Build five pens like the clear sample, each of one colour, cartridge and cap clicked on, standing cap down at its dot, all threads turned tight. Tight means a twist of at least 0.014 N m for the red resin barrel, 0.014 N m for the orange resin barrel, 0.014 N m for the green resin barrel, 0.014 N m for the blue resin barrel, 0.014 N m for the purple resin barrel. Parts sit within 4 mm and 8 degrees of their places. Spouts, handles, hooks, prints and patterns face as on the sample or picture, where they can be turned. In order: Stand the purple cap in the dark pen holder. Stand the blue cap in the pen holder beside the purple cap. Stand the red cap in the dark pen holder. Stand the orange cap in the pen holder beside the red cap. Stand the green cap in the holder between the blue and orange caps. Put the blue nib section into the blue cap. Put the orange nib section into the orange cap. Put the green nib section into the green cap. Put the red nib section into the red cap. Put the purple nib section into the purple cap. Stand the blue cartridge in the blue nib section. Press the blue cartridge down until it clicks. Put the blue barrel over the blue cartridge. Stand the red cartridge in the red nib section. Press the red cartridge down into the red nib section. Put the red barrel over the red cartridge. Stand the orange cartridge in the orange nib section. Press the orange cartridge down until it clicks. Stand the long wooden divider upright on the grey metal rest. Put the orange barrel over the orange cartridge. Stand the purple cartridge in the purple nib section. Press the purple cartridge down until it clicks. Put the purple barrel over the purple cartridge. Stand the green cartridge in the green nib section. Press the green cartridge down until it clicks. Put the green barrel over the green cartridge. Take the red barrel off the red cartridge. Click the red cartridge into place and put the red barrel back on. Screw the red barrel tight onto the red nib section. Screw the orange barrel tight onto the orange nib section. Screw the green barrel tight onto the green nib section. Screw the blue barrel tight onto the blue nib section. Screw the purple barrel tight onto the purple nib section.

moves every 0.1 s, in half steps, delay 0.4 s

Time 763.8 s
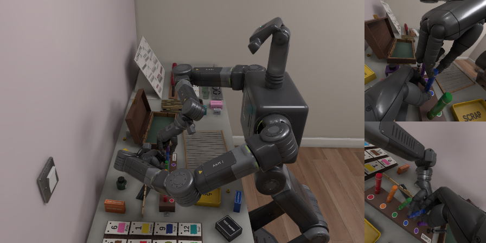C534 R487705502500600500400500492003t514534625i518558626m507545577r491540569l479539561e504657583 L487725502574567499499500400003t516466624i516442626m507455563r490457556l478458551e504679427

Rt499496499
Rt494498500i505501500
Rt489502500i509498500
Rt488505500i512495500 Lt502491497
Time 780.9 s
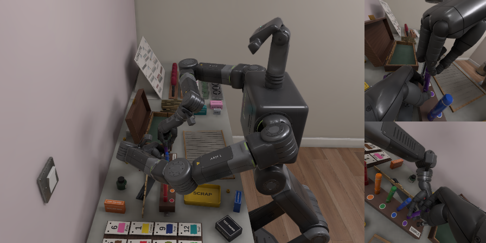C534 R487704515500600500400500491000t516536624i517555624m507544576r490540568l479540561e511656597 L487725515574567499499500400001t516464624i516442626m506455563r490457556l478458551e502679439

Rt489506500i510494500
Rt495507500i504493500
Rt502508500i498492499 L500498497
Rt507509499i495491498
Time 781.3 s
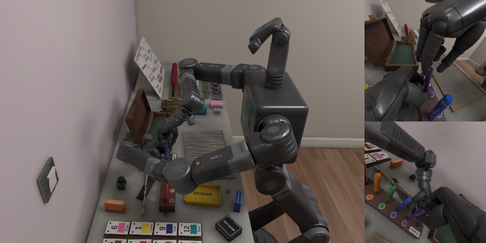C534 R487704515500600500400500491007t508532624i523563625m507544576r490540568l479540561e511656597 L487725515574567499499499400001t517465624i516443626m506455563r490457556l478458551e502679439

Rt509506499
Ri497497499
hold
Rt503500500i498501500
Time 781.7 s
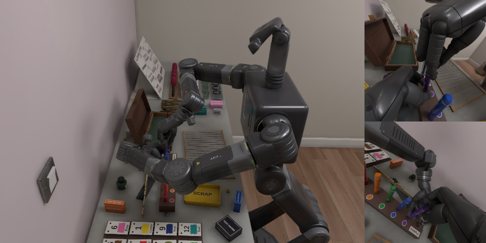C534 R487704515500600500400500491000t506541624i525553625m507544576r490540568l479540561e511656597 L487725515574567499499499400001t517465624i516443626m506455563r490457556l478458551e502679439

Ri497501499
Rt504500499
Rt505500499i497501500
Rt506501499i497500500
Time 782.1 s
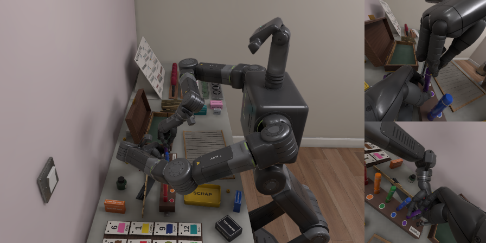C534 R487704515500600500400500491000t512543623i522550624m507544576r490540568l479540561e511656597 L487725515574567499499499400001t517465624i516443626m506455563r490457556l478458551e502679439

Lt500491498
Rt504501499
Rt504497500i499504501
Rt504492501i498510502
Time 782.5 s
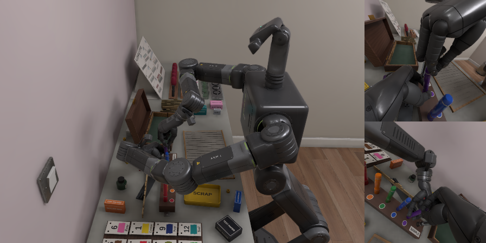C534 R487704515500600500400500491000t512542623i519551623m507544576r490540568l479540561e511656597 L487725515574567499499500400000t517464624i516443626m506455563r490457556l478458551e502679439

Rt503490501i498513502
Rt501492501
hold
Rt499498501
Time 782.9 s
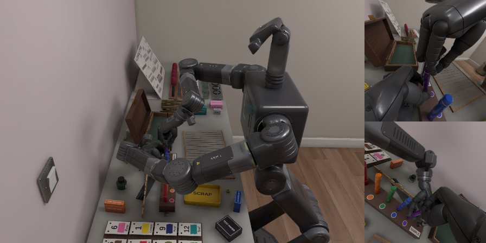C534 R487704515500600500400500491000t515538623i517553624m507544576r490540568l479540561e511656597 L487725515574567499499500400000t516464624i516443626m506455563r490457556l478458551e502679439

hold
Rt500501500
Rt500500499i500499500m500499499r500500499l500500499
Rt499500500m500499498
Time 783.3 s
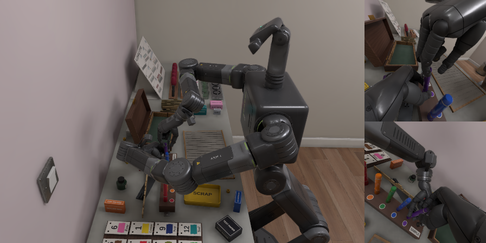C534 R487704515499600500400499491010t516530624i516565625m507544576r490540568l479540561e511656597 L487725515575567499499499400000t517464624i516443626m506455563r490457556l478458551e502679439

Rt499501500i499500500m499499498r500501498
Rt500504501 Lt499492497
Rt500505500
Rt500505500
Rt500506500
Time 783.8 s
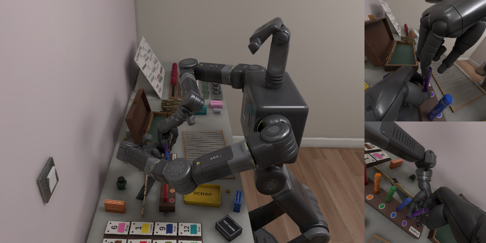C534 R487704515499600500400499491009t515530624i516565626m507544575r490540567l479540560e511656597 L487725515574567499499499400000t517464624i516443626m506455563r490457556l478458551e502679439

Rt500505500
Rt500505500
Rt500505500
Rt500503499i500495499m500500499
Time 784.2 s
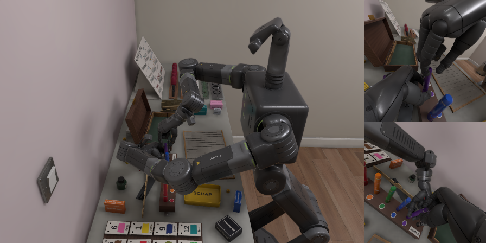C534 R487704515499600500400499491004t515536625i515566626m506543575r490540566l479540560e511656597 L487725515574567499499499400000t516464624i516443626m506455563r490457556l478458551e502679439

Rt500506497i501491498m500500497r500500498l500500498
Rt501509496i502488497r500500497
Ri502489497m500500497l500500497
Rm500500497r500500497
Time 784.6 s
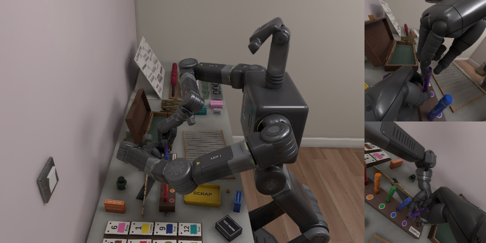C534 R487704515499600500400499491000t515542625i515566626m506544574r490540566l479540560e511656597 L487725515574567499499499400000t516464624i516443626m506455563r490457556l478458551e502679439

Rm500500497r500500497l501500498
Ri500494498m500500497l501501498
Rm500500497r500500497l501501498
Rt500503499i500494498m500500497l500500498
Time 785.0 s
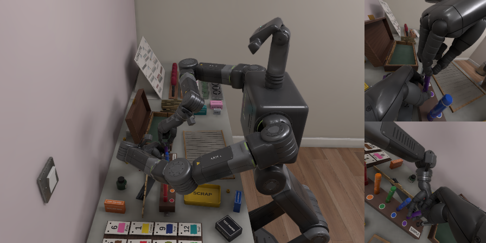C534 R487704515499600500400499491000t516548622i517558624m506544571r490540563l479540557e511656597 L487725515575567499499500400000t516464624i516443626m506455563r490457556l478458551e502679439

Rm500500497r499500497l500500498
R501498499500500500500m500500497l500500498 L501498499
Ri501493498m500500497r500501498l500500498
Rt501505498m500501498l500501498
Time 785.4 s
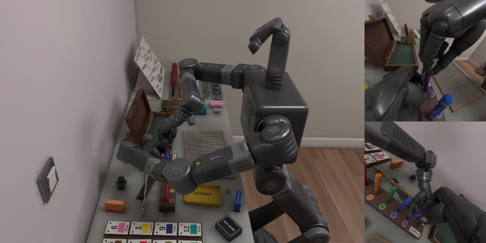C534 R487704515499600500400499491000t516547622i516558624m506544567r491540560l479540554e511656597 L487725515574567499499500400000t516464624i516443626m506455563r490457556l478458551e502679439

hold
R501498499m500501499r499501499 L501498499
Rr499501499l500501499
Rt500505498
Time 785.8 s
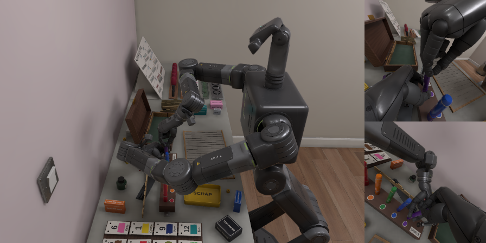C534 R487704515499600500400499491000t516547622i516558624m506544563r490541557l479541552e511656597 L487725515574567499499499400000t516464624i516443625m506455563r490457556l478458551e502679439

Rr500502499
Rt501504498i501494498r500501500 Lt500493498i502510496
R503500503t500500499i500496498m500500502r500500501l500499501 Lt500497499i501504499
Rt500490501i500502500m500499505r500497503l501498504 L496498496t500501500i500499500
R503500503501502499500t499482502i499507501m500500507r500498508l501499505 Li499498500
Rt499482502i498508502m500499509r500499505l501498507 Lt500502500i499498500
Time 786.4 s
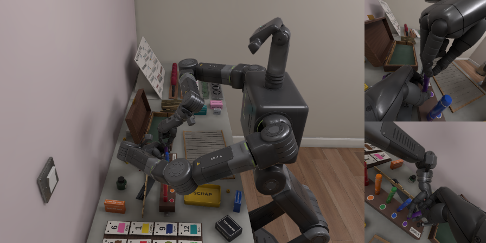C534 R487704514499600500400499491000t516547622i516558624m506545563r490543556l478542551e511656596 L487725515574567499499499400000t516464624i516445625m506455563r490457556l478458551e502679439

Ri498508501r500500504 Lt500503500i500499500
Rt500495501i498505501m500499504r500500502 Lt500505500i500496499m500500501
Rm500500502r500500502l500500502 Li499494499m500500502r500500503l500501501
Rr500500502 L501498499t500504500i499494499m500501507r500501504l501502505
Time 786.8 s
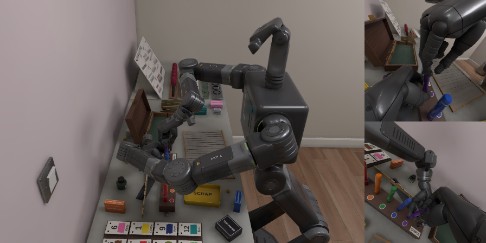C534 R487704515500600500400500491007t515533624i516564625m506544570r490540562l479540556e511656596 L487725515574567499499499400002t516465624i516441626m506455563r490457556l478458551e502679439

Ri500499500r500500502 Lt499502500i499496500m500501505r500502507
Ri500498500 Li500499500m500502505
R501492499t500501500 Lm500501504r500500503l500500505
R501484499 Lr500500502
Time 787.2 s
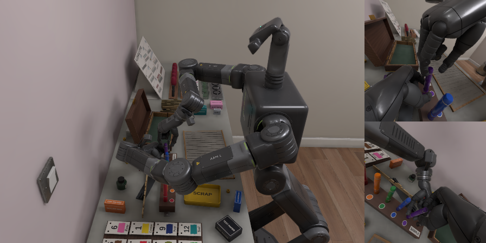C534 R487705515500600500400500492014t515527625i514569626m506543574r490540565l479539559e511656597 L486725515574567499499499400009t516470624i515435625m506456565r490457558l478460552e502679439

R501470501 L499496499r500500502l501501502
R501458501 L496492499m500500502l501500501
R503464500 L492486500m500499502
L487480499r500501501
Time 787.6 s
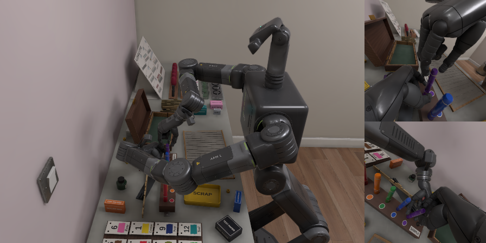C534 R487703515500600500400500492013t515528625i515567626m506543574r490540566l478539560e511655597 L487725515574567499499499400010t515471624i515434625m507458571r490459564l478461558e502679439

L479472499
R501498499 L470466499m500499501
L477472500
hold
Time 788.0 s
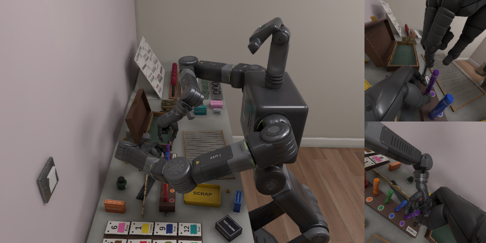C534 R487698516500600500400500492012t515528625i515567626m506543574r490540566l478539560e510652597 L485723515574567499499499400011t515471624i515434625m507457573r490459565l479461559e502678440

hold
hold
hold
hold
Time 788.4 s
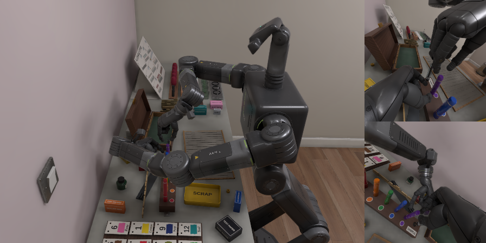C534 R487698516500600500400500492012t515528625i515567626m506543574r490540566l478539560e510652597 L480718515574567499499499400011t515471624i515434625m507456574r490460566l479461559e500674444

hold
R503498497
hold
hold
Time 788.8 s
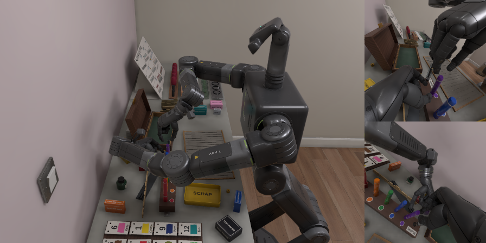C534 R487698516500600500400500492012t515528625i515567626m506543574r490540566l478539560e510652597 L480718515574567499499499400011t515471624i515434625m507456574r490460566l479461559e500674444

hold
R504506496 L514508497
R506514494 L527520495503500500500
R506524494 L535532495
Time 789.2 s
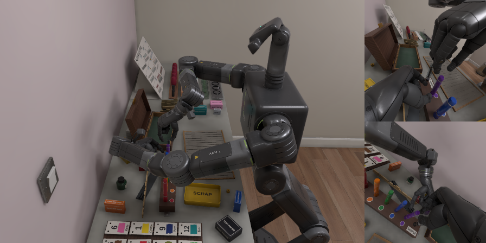C534 R487698515500600500400500492012t515528625i515567626m506543574r490540566l478539560e510652597 L480718515574567499499499400011t515471624i515434625m507456574r490460566l479461559e501674444

R503528497499500501500 L534532496
R501528499 L524520498
R501522499 L510506498
R501510499
hold
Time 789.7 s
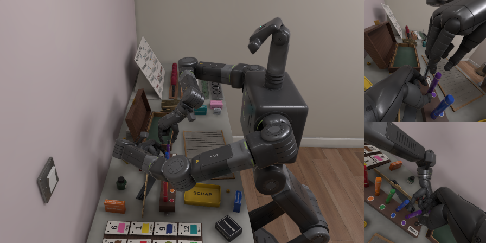C534 R488701515500600500400500491012t515528625i515567626m506543574r490540566l478539560e510655596 L485723515574567500499501400011t515471624i515434625m507456574r490460566l479461559e503679439

hold
hold
Rt500505500i501492500 Lt500497501i500503501
hold
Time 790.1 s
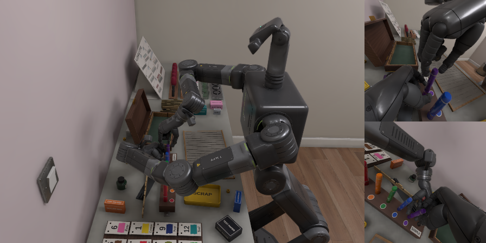C534 R488705515500600500400500491012t515528625i515567626m506543574r490540566l478539560e511657596 L487725515574567499499500400011t515471624i515434625m507456574r490460566l479461559e503680438

Rt500505500i501492500 Lt500496500i500504500
Rt500505500i501492500 Lt500495500i500507500
Rt500502499i501496499 Lt500494500
Rt500506498i501492497m500500499r500500499l500500499 Lt500499500i501506500
Rt501510496i502488494m500500497r500500497l501500497 Lt501496498i501504498
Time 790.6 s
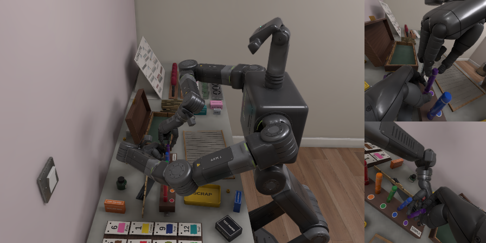C534 R488705515500600500400500491005t515532625i515560627m506544574r490540566l478539560e511657596 L487725515575567499499501400007t515469625i515437626m507456574r490460566l479461559e503680438

Rt502514496i502488495 Lt501492497i502508497m500500497r500500498l500500498
Rt501515496i502487495m500500497r500500497 Lt501487496i502511496r500500497
Rm500500497r500500497l501500497 Lm500500497l501500497
Rt501512496m500500497 Li501511496m500500497r500500497
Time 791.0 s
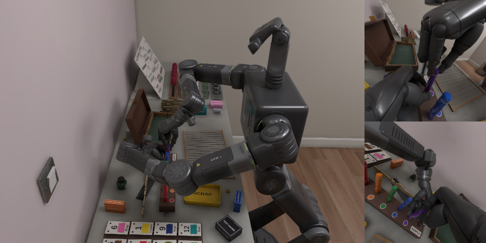C534 R488705515500600500400500491003t515532625i516557626m506544573r490540565l478539559e511657596 L487725515575567499499501400004t515468625i516440626m507456574r490460566l479461559e503680438

Rm500500497r500500497 Lm500500497r500500497l501499498
Rm500500497r500500497l500500498 Lm500500497l500500498
Lm500500497r500500497l500500498
Rm500500497r500501497l500500498
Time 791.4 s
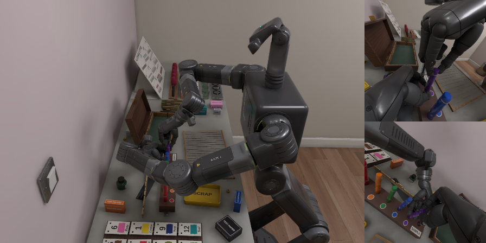C534 R488705515500600500400500491002t515534624i516558626m506544569r490540561l479539555e511657596 L487725515574567499499500400002t515466624i516441626m507456571r490460563l479461557e503680438

Rt501507498i501493498m500500501r500500501l500500501 Lm500500497r500499497l500499498
Rt500499500i500501500m500500503r500500503l500500502
Rt500495500i501505500m500500504r500499504l500500503 Lm500500497r500499498l500499498
Rt497496500i503504500m500500504r500499503l501500503
Rt492499500i507501500r500500502
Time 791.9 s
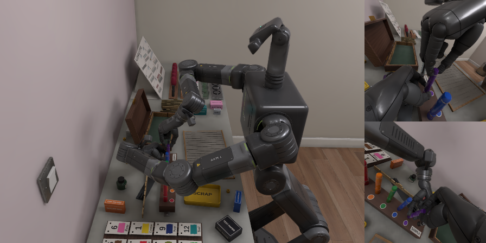C534 R488705515500600500400500491003t515534624i516558626m507544566r490540558l479539553e511657596 L487725515575567499499501400002t515466624i516441625m507456567r490460559l479460554e503680438

Rt489504500i510496500m500500502r500500502l501500502 Lm500499498r500499499l500499499
Rt489506500i509494500m500500502r500500502
Rt495507500i504493500
Rt502508500i499492499r500500501l500500501 Lr499498499
